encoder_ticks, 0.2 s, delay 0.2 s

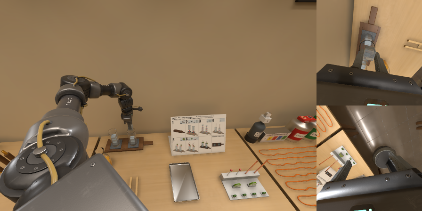R joints 114 49 -123 104 -73 12 21, 504 -394 383, 0 0 -100, -86 -50 0, 110. L joints 85 71 -109 82 -66 2 -122, 432 602 229, 0 0 -100, -69 -72 0, 31. Torso joints 926. Base. Head 41 37. Camera 115 58 856, 60 53 -60, 66 -75 0
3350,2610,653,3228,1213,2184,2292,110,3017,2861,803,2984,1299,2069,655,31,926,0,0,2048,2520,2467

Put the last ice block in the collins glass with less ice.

3351,2610,653,3229,1213,2184,2292,110,3008,2855,799,2958,1306,2077,632,25,926,0,0,2048,2520,2467
